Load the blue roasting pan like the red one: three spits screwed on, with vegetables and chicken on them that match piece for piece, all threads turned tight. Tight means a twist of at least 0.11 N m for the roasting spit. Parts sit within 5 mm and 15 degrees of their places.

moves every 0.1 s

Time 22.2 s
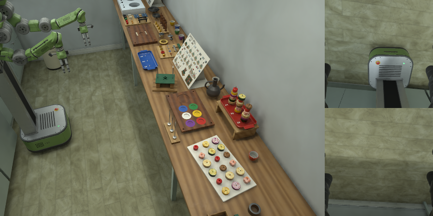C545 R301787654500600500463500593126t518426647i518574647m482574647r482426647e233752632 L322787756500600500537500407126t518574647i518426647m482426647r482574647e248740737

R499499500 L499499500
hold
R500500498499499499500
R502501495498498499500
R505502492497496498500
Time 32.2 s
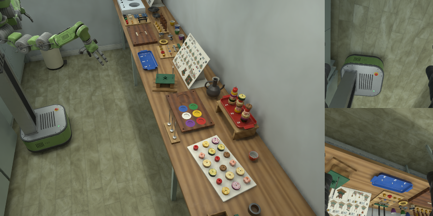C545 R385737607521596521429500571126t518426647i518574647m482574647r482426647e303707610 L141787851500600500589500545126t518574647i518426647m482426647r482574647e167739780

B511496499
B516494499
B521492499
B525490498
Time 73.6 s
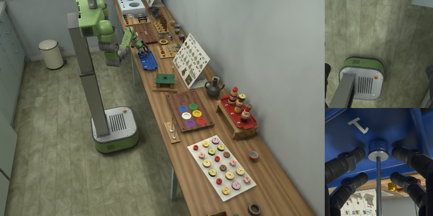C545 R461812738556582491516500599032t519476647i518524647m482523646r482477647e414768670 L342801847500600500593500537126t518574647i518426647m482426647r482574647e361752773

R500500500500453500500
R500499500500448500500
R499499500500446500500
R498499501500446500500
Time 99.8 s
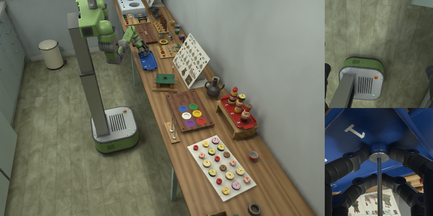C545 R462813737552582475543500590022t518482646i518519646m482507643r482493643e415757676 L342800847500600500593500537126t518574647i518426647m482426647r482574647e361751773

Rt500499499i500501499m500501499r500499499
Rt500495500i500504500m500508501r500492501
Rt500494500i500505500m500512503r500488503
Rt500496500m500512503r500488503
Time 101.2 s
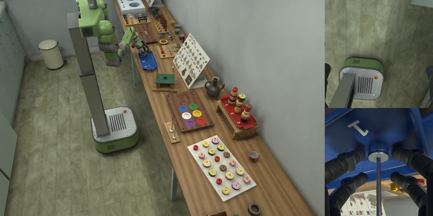C545 R462813738555582484527500596031t518476646i518523646m482523647r482477646e414763670 L342800847500600500593500537126t518574647i518426647m482426647r482574647e361751773

R500499499500488500500t500507500i500493500m500492500r500508500
R500499499500496500500i500495500m500495500r500505500
Rt500503499i500494498m500494498r500506498
Rt500505498i500489496m500490496r500509496
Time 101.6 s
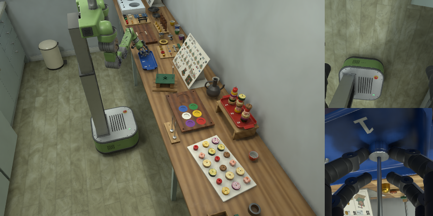C545 R462813738557582493512500599023t518481646i518520647m482517647r482482646e413765666 L342800847500600500593500537126t518574647i518426647m482426647r482574647e361751773

Rt500509496i500485494m500486494r500514494
Ri500486495r500510496
Rt500511496i500485495m500493497r500508498
Rm500495499r500505499
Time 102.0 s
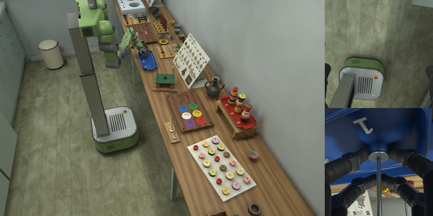C545 R462813738557582493513500599020t518482646i518518646m482506642r482494642e413765666 L342800847500600500593500537126t518574647i518426647m482426647r482574647e361751773

Rt500507498i500490497m500500501r500500501
Rt500504499i500494498m500504502r500495502
Rt500506499i500491498m500501501r500498501
Rt500512496i500483494m500493497r500507497
Rt500517493i500476490m500485493r500515493
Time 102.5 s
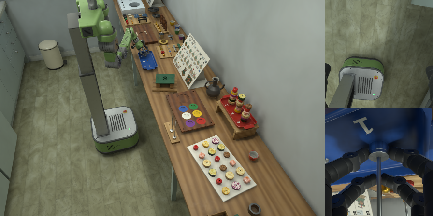C545 R462813738557582493513500599020t518482646i518518646m482507643r482492643e413765666 L342800847500600500593500537126t518574647i518426647m482426647r482574647e361751773

R500500499m500487493
R500500499500501499500t500518492i500474489m500486493r500514493
R500499499500506500500t500520492i500472488m500484492r500516492
R500500498500512500500t500524489i500467484m500480488r500520488
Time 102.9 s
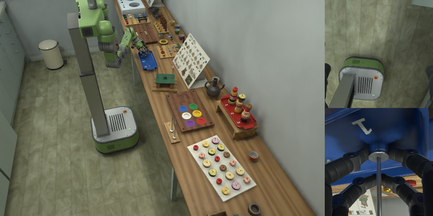C545 R462813738556582489519500598019t518483646i518517646m482505642r482494642e414764668 L341800847500600500593500537126t518574647i518426647m482426647r482574647e361751773

R500500498500515500500t501518492i500475489m500487493r500513493
R500499498500516500500t501522490i500470485m500482490r500518490
R500499498500516500500t500521491i500471487m500483491r500517491
R500499498500513500500t500518492i500475489m500487493r500513493
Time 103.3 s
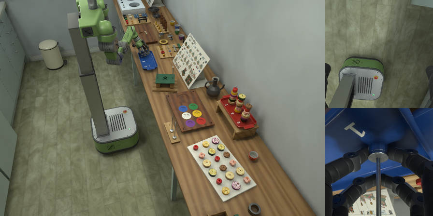C545 R462813738552582477540500591018t518483646i518516646m482505642r482494642e415758675 L342800847500600500593500537126t518574647i518426647m482426647r482574647e361751773

R500499498501508500500t500520491i500473488m500484492r500516492
Rt501524488i500469484m500480488r500520488
Rt501528486i500465481m500475485r500525485
Rt501531483i500460476m500472480r500529481
R499499498500501500500t501535479i500455470m500466474r500534475
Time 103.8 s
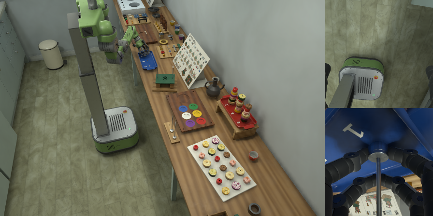C545 R462813737551582475544500590017t518483646i518516646m482505642r482495642e416757677 L342800847500600500593500537126t518574647i518426647m482426647r482574647e361751773

R499499498500506500500t501536477i500453467m500465472r500535472
R499498498500511500500e503493514 Le499499502
R499498498500513500500t501535478r500535473
R499498498501512500500
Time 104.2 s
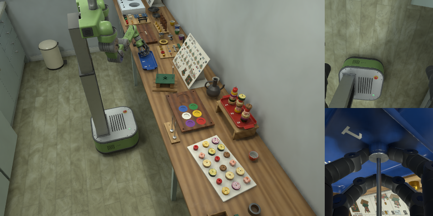C545 R462813737548582468555501584017t518484646i518516645m482504642r482495642e417754681 L342801847500600500593500537126t518574647i518426647m482426647r482574647e361751773

R500498498501508500500
hold
hold
R499498498501506499500
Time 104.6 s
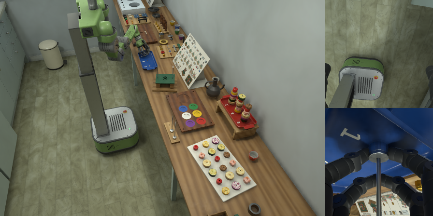C545 R462813737545582465560500580017t518484646i518516645m482504642r482495642e418752683 L342800847500600500593500537126t518574647i518426647m482426647r482574647e361751773

R499498498500512499500
R499498499500514500500
R499498498501512500500
R499498498501508500500i500454469
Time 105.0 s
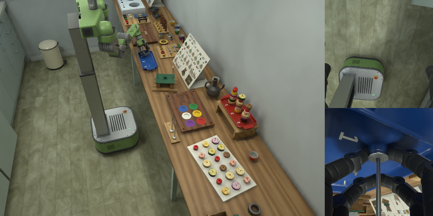C545 R462813736540582458573500569016t517484646i518516645m482504642r482495642e420746688 L342800847500600500593500537126t518574647i518426647m482426647r482574647e361751773

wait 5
R499497499
hold
hold
Rt501520490i499474488m500480488r500520488
Rt500501500i500499500m500499500r500501500
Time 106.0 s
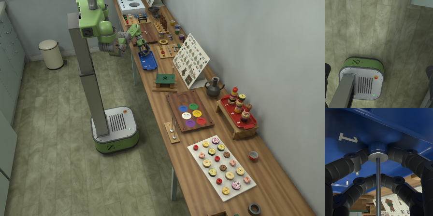C545 R462813736539582457574500567017t517483646i518516645m482505642r482495642e421745689 L342800847500600500593500537126t518574647i518426647m482426647r482574647e361751773

Rt500499500i500501500m500501500r500499500
Rt500499500i500501500m500501500r500499500
Rt500500499i500501499m500501499r500499499
Rt500499499i500501500m500502500r500499500
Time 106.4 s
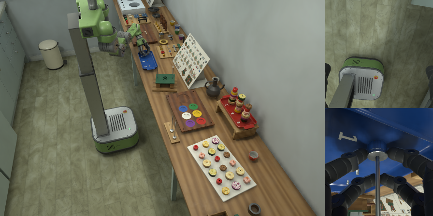C545 R461813737538582457575500567023t517479647i518518646m482507643r482492643e421745689 L342800847500600500593500537126t518574647i518426647m482426647r482574647e361751773

Rt500496499i500506500m500511502r500490502
Rt501495500i500506501m500513503r500487503
Rt501497500i500504501m500512503r500488503
Rt501500501i500501501m500507502r500492502
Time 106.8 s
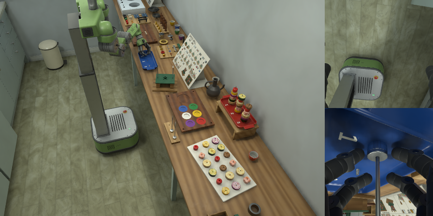C545 R461813737538582457575500566033t518475646i518524646m482519645r482481645e421745689 L342800847500600500593500537126t518574647i518426647m482426647r482574647e361751773

Rm500504501
Rt500501500
hold
Rm500501500
R499499498r500499500
R499499498500496500500e497508495
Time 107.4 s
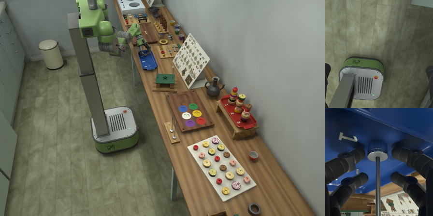C545 R461813737538582457575500566032t518476647i518524647m482523646r482477646e421745689 L342800847500600500593500537126t518574647i518426647m482426647r482574647e361751773

R499499498500488500500e493525486 Le499499502
R499500499500477500500
R500500499501468500500
R500499498500467500500
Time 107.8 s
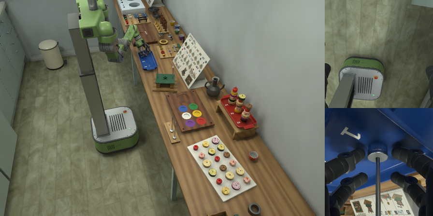C545 R462813737547582468556500583032t518476647i518524647m482523646r482477646e417759679 L342800847500600500593500537126t518574647i518426647m482426647r482574647e361751773

R499499498500473500500
R500500500500482499500t500505500i500494500m500495500r500505500
R500500500t500511500i500489500m500489500r500511500
Rt500503499i500494498m500495499r500504499
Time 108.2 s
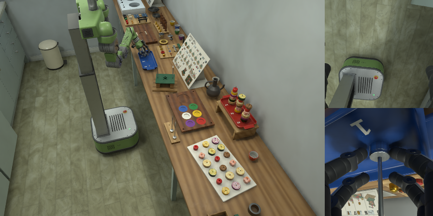C545 R462813738556582486524500597023t518481647i518520647m482519647r482481646e414766670 L342800847500600500593500537126t518574647i518426647m482426647r482574647e361751773

R500500499500500500500t500504498i500490496m500492497r500508497
Rt500509496i500485493m500489495r500511495
Rt500510496m500489495r500511495
Rt500512496i500484495m500491497r500509497
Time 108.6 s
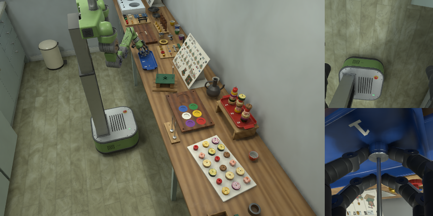C545 R462813738555582486524500597020t518482646i518518646m482507642r482492642e414766670 L342800847500600500593500537126t518574647i518426647m482426647r482574647e361751773

Ri500484494
Ri500483494
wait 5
R500500498
hold
hold
Rt500519491i500471486m500484491r500516491
Rt500531483i500457473m500470480r500530480
Rt500534479i500452466m500467474r500534474
Rt500535479i500451466m500466474r500534474
R500499499500503500500
